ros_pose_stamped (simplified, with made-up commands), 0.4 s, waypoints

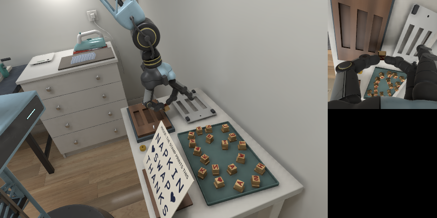R 598 240 78, 12 6 -99, 90 42 14, 10, tips 0 -19 158, 30 99 175, 0 15 160, -30 99 175. Base. Camera 584 -400 502, 1 82 -57, 99 -9 -12
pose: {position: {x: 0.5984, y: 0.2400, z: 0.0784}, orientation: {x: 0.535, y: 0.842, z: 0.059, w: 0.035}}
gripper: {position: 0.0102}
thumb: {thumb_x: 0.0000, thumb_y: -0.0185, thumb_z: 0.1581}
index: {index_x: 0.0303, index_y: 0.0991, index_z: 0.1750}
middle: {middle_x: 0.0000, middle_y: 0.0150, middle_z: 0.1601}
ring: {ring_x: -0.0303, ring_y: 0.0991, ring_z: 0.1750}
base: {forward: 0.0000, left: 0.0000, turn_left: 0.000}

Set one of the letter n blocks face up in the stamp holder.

pose: {position: {x: 0.5553, y: 0.3113, z: 0.0726}, orientation: {x: 0.614, y: 0.784, z: 0.071, w: 0.053}}
gripper: {position: 0.0000}
thumb: {thumb_x: 0.0000, thumb_y: -0.0107, thumb_z: 0.1538}
index: {index_x: 0.0303, index_y: 0.0989, index_z: 0.1751}
middle: {middle_x: 0.0000, middle_y: 0.0031, middle_z: 0.1539}
ring: {ring_x: -0.0303, ring_y: 0.0989, ring_z: 0.1751}
base: {forward: -0.0001, left: 0.0000, turn_left: 0.000}
